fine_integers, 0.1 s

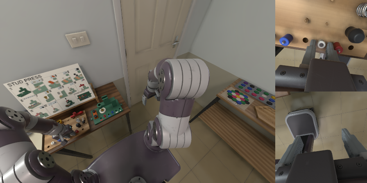R 276 -308 195, 0 0 -100, 0 -100 0, 94. L 416 284 16, 9 0 -100, 0 -100 0, 27. Base. Camera 7 -39 738, 54 -33 -77, -52 -86 0
27588,-30822,19527,-31409,-1,26,9400,41584,28431,1588,-31373,-47,-1344,2658,0,0,0

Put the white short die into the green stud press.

27577,-30810,19533,-31409,-1,10,9400,41562,28428,1285,-31374,-54,-1350,2659,-12,-10,-3
